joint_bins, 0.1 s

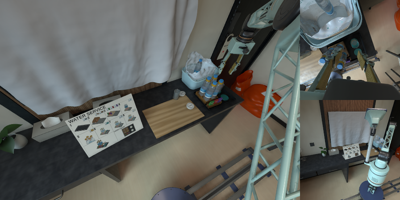R joints -4 56 58 0 65 -16, 1044 64 250, 1 -1 -100, 34 -94 1, 70. Torso joints 124. Base. Camera 49 245 820, 58 30 -76, 46 -89 0

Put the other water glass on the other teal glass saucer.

125 122 136 129 125 131 101 128 128 128 128
